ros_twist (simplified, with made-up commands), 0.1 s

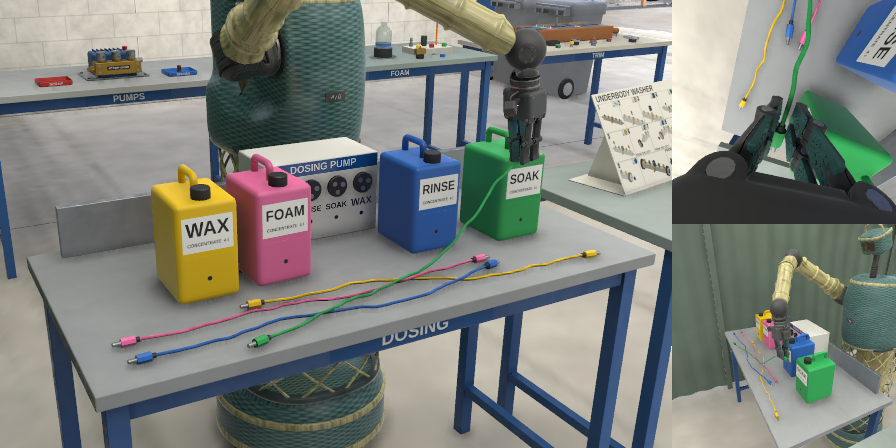R 782 138 244, -2 13 -99, -100 -9 1, 16. Base. Camera 2029 -1114 719, -80 49 -35, 52 85 1

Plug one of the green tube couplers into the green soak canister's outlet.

twist: {linear: {x: 0.040, y: 0.048, z: -0.088}, angular: {x: 0.00, y: -0.02, z: 0.72}}
gripper: {position: 0.000}
cmd_vel: {linear: {x: 0.000, y: 0.000}, angular: {z: 0.00}}
